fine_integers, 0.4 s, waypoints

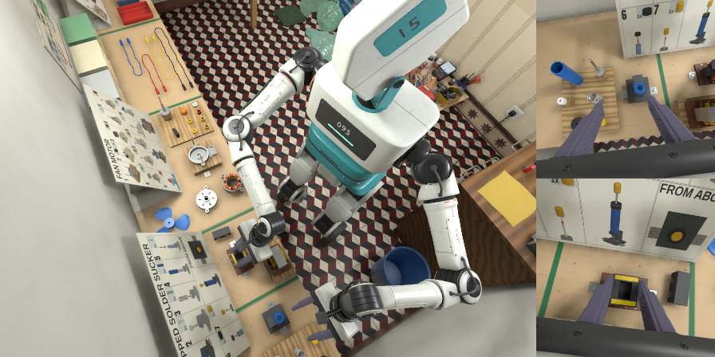R 572 25 864, 43 -11 -90, -24 -97 1, 42. L 553 308 970, 42 -10 -90, -24 -97 0, 76. Camera 647 179 1887, -31 -27 -91, -74 67 6
57223,2524,86351,29772,-3663,6981,4212,55263,30847,97036,29893,-3601,6840,7639

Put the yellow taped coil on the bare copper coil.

57164,2453,86229,29748,-3789,6981,5412,55266,30833,97044,29891,-3605,6843,7639
